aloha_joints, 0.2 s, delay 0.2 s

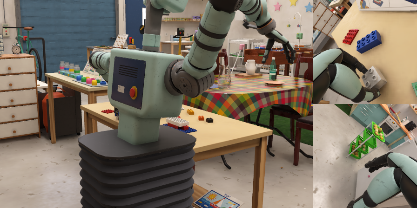R joints 28 147 2 126 136 -72 85, 372 -310 434, 0 0 -100, 91 -42 0, 81, tips 13 -10 103, 18 89 104, 3 90 105. L joints 2 94 -42 76 67 -45 112, 287 744 18, 0 0 -100, -15 -99 0, 19, tips 13 -17 105, 13 -61 106, 5 -37 62. Torso joints 249. Base. Camera -731 -1192 563, 54 81 -21, 83 -55 0
[0.039, 1.645, -0.734, 1.328, 1.165, -0.793, 1.956, 0.24, 0.013, -0.017, 0.105, 0.013, -0.061, 0.106, 0.005, -0.037, 0.062, 0.487, 2.561, 0.043, 2.195, 2.380, -1.249, 1.490, 1.00, 0.013, -0.010, 0.103, 0.018, 0.089, 0.104, 0.003, 0.090, 0.105, 0.249, 0.000, 0.000, 0.000]

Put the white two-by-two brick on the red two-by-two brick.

[0.014, 1.707, -0.727, 1.378, 1.193, -0.776, 1.953, 0.03, 0.013, -0.026, 0.103, 0.014, -0.050, 0.103, 0.005, -0.037, 0.062, 0.489, 2.560, 0.041, 2.195, 2.379, -1.249, 1.490, 1.00, 0.013, -0.010, 0.103, 0.018, 0.089, 0.104, 0.003, 0.090, 0.105, 0.249, 0.000, 0.000, 0.000]
